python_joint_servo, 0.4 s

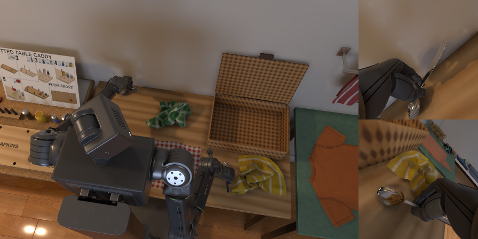R joints -35 7 17 118 -21 -76 78, 222 -418 45, 0 0 -100, 10 -100 0, 0, tips 13 33 104, 18 45 106, 4 45 105, -11 43 103, -24 47 92. L joints 36 11 -39 53 11 -46 32, 632 140 44, 0 0 -100, -100 0 0, 3, tips 13 -32 104, 18 -47 105, 4 -47 105, -10 -47 102, -24 -50 92. Torso joints 855. Base. Camera -208 -252 1420, 45 6 -89, 15 -99 1
right.servo_j([-0.613, 0.121, 0.305, 2.066, -0.361, -1.333, 1.368])
right.gripper.move(0.000)
right.move_thumb(0.013, 0.033, 0.104)
right.move_index(0.018, 0.045, 0.106)
right.move_middle(0.004, 0.045, 0.105)
right.move_ring(-0.011, 0.043, 0.103)
right.move_little(-0.024, 0.047, 0.092)
left.servo_j([0.634, 0.186, -0.684, 0.917, 0.191, -0.797, 0.563])
left.gripper.move(0.003)
left.move_thumb(0.013, -0.032, 0.104)
left.move_index(0.018, -0.047, 0.105)
left.move_middle(0.004, -0.047, 0.105)
left.move_ring(-0.010, -0.047, 0.102)
left.move_little(-0.024, -0.050, 0.092)
torso.move(0.855)
base.move(0.000, 0.000, 0.000)

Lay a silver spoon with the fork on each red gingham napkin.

right.servo_j([-0.597, 0.115, 0.291, 1.987, -0.384, -1.275, 1.399])
right.move_thumb(0.013, 0.034, 0.104)
right.move_index(0.017, 0.041, 0.104)
right.move_ring(-0.010, 0.039, 0.102)
right.move_little(-0.023, 0.040, 0.092)
left.servo_j([0.656, 0.145, -0.688, 0.778, 0.184, -0.700, 0.555])
left.gripper.move(0.002)
left.move_middle(0.003, -0.047, 0.105)
base.move(0.000, 0.000, -0.001)
